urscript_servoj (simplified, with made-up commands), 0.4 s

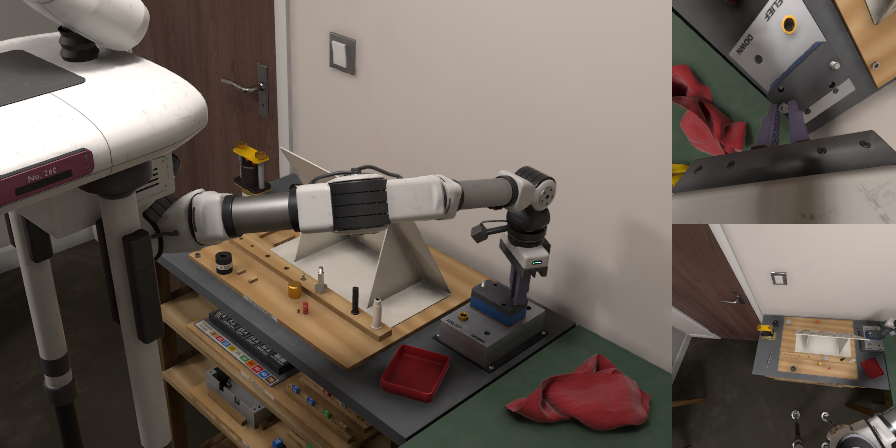R joints 63 105 -116 59 -63 77 -157, 774 -391 116, 1 1 -100, 55 83 1, 14. Torso joints 668. Base. Camera -409 -1055 1018, 63 60 -50, 69 -72 0
servoj([1.0946, 1.8297, -2.0194, 1.0299, -1.1004, 1.3358, -2.7352])
rq_move(223)
set_torso([0.668])
set_base([0.000, 0.000, 0.0000])

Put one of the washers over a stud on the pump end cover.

servoj([1.0935, 1.8168, -2.0247, 1.0307, -1.1079, 1.3233, -2.7331])
rq_move(227)
set_base([0.000, 0.000, 0.0003])
